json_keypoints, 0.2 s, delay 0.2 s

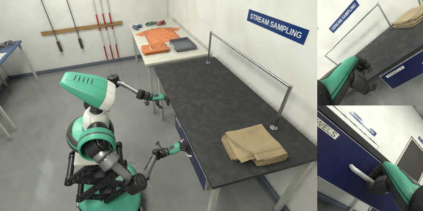R 625 -81 687, 82 -1 -57, 58 2 82, 0, tips 14 40 123, 19 48 122, 5 48 121, -12 50 120, -29 55 109. L 553 204 887, 38 1 -93, -93 -1 -38, 36, tips 15 -21 124, 21 -72 125, 4 -73 125, -13 -73 121, -28 -74 109. Base. Camera 303 -951 1830, 14 77 -62, 97 -23 -7
{"right": {"points": [527.2, -79.9, 755.6, 619.6, -81.4, 678.4, 631.1, -81.1, 694.8], "thumb": [14.5, 40.0, 123.3], "index": [19.4, 48.1, 122.3], "middle": [4.8, 47.5, 120.8], "ring": [-12.4, 49.6, 119.6], "little": [-28.8, 55.4, 109.3]}, "left": {"points": [508.2, 203.0, 997.8, 527.3, 203.7, 876.0, 579.6, 204.2, 897.3], "thumb": [14.9, -20.9, 124.1], "index": [21.0, -72.2, 125.0], "middle": [4.3, -72.6, 125.2], "ring": [-12.8, -72.8, 121.3], "little": [-27.7, -74.4, 108.9]}, "base": [0.0, 0.0, 0.000]}

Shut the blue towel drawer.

{"right": {"points": [534.2, -81.5, 758.3, 626.6, -82.9, 681.0, 638.1, -82.8, 697.4], "thumb": [20.0, 73.4, 106.2], "index": [19.8, 34.8, 115.2], "middle": [4.9, 46.5, 120.2], "ring": [-12.2, 48.4, 119.0], "little": [-26.6, 49.9, 106.9]}, "left": {"points": [507.5, 202.8, 998.3, 526.7, 203.6, 876.5, 578.9, 204.0, 897.8], "thumb": [14.9, -20.5, 124.0], "index": [20.9, -72.6, 125.0], "middle": [3.9, -73.3, 125.0], "ring": [-12.9, -72.8, 121.2], "little": [-27.6, -74.5, 108.9]}, "base": [0.1, 0.0, 0.000]}
